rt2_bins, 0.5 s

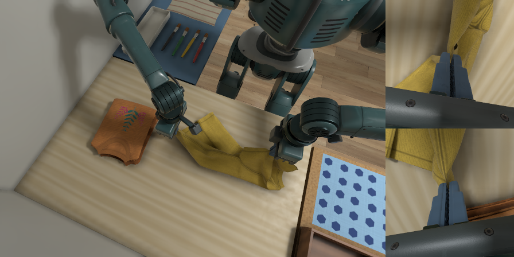R 425 -232 79, -1 0 -100, 100 -1 -1, 2. L 393 77 140, 5 0 -100, 100 5 5, 3. Base. Camera 628 -90 684, -35 -13 -93, -39 92 1

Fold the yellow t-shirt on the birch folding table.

0 117 134 119 128 128 124 250 103 131 105 128 123 137 249 128 128 128
